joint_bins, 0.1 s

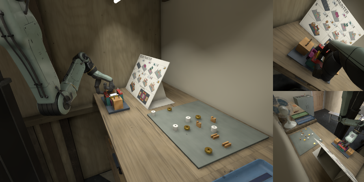R joints -82 7 109 -33 -101 51, 248 440 905, -2 -9 -100, 95 30 -4, 12, tips 23 33 129, 24 74 131, 8 54 76, -14 52 67. Torso joints 711. Base. Camera 383 -501 1277, 6 93 -37, 99 -9 -7

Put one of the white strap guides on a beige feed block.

128 128 128 128 128 128 35 128 129 128 128 128 128 128 128 130 128 127 130 128 128 128 128
